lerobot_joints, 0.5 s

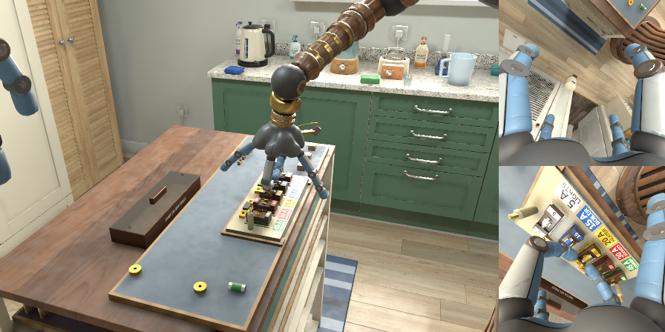R joints 53 74 -123 118 51 -68 -22, 539 -191 79, 13 2 -99, -17 99 -1, 26, tips 0 -24 163, 137 0 165, 0 22 162, -137 0 165. L joints -19 101 81 112 -104 -94 -5, 522 553 510, 0 0 -100, 0 -100 0, 195, tips 0 110 179, 110 0 179, 0 -110 179, -110 0 179. Torso joints 566. Base. Camera 91 719 664, 44 -77 -46, -87 -48 -2
{"right_j1.pos": 52.7, "right_j2.pos": 73.8, "right_j3.pos": -122.9, "right_j4.pos": 117.8, "right_j5.pos": 50.7, "right_j6.pos": -67.9, "right_j7.pos": -21.6, "right_grip.pos": 13, "right_thumb_x.pos": 0.0, "right_thumb_y.pos": -23.6, "right_thumb_z.pos": 163.0, "right_index_x.pos": 137.2, "right_index_y.pos": 0.4, "right_index_z.pos": 164.7, "right_middle_x.pos": -0.2, "right_middle_y.pos": 21.6, "right_middle_z.pos": 162.4, "right_ring_x.pos": -136.6, "right_ring_y.pos": -0.2, "right_ring_z.pos": 164.8, "left_j1.pos": -18.6, "left_j2.pos": 101.2, "left_j3.pos": 81.1, "left_j4.pos": 111.8, "left_j5.pos": -103.6, "left_j6.pos": -93.9, "left_j7.pos": -4.6, "left_grip.pos": 100, "left_thumb_x.pos": 0.0, "left_thumb_y.pos": 109.7, "left_thumb_z.pos": 178.8, "left_index_x.pos": 109.8, "left_index_y.pos": 0.0, "left_index_z.pos": 178.8, "left_middle_x.pos": 0.0, "left_middle_y.pos": -109.8, "left_middle_z.pos": 178.8, "left_ring_x.pos": -109.8, "left_ring_y.pos": 0.0, "left_ring_z.pos": 178.8, "t1.pos": 566.4, "forward.pos": 0.0, "left.pos": 0.0, "turn_left.pos": 0.0}

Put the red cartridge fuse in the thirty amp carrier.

{"right_j1.pos": 57.9, "right_j2.pos": 83.2, "right_j3.pos": -124.2, "right_j4.pos": 109.0, "right_j5.pos": 65.3, "right_j6.pos": -57.7, "right_j7.pos": -51.1, "right_grip.pos": 13, "right_thumb_x.pos": 0.0, "right_thumb_y.pos": -23.2, "right_thumb_z.pos": 162.8, "right_index_x.pos": 145.7, "right_index_y.pos": 0.3, "right_index_z.pos": 157.6, "right_middle_x.pos": -0.2, "right_middle_y.pos": 22.1, "right_middle_z.pos": 162.1, "right_ring_x.pos": -145.5, "right_ring_y.pos": -0.2, "right_ring_z.pos": 157.8, "left_j1.pos": -18.6, "left_j2.pos": 101.2, "left_j3.pos": 81.1, "left_j4.pos": 111.8, "left_j5.pos": -103.6, "left_j6.pos": -93.9, "left_j7.pos": -4.5, "left_grip.pos": 100, "left_thumb_x.pos": 0.0, "left_thumb_y.pos": 109.8, "left_thumb_z.pos": 178.8, "left_index_x.pos": 109.9, "left_index_y.pos": 0.0, "left_index_z.pos": 178.8, "left_middle_x.pos": 0.0, "left_middle_y.pos": -109.9, "left_middle_z.pos": 178.8, "left_ring_x.pos": -109.9, "left_ring_y.pos": 0.0, "left_ring_z.pos": 178.8, "t1.pos": 566.3, "forward.pos": 0.0, "left.pos": 0.1, "turn_left.pos": 0.0}
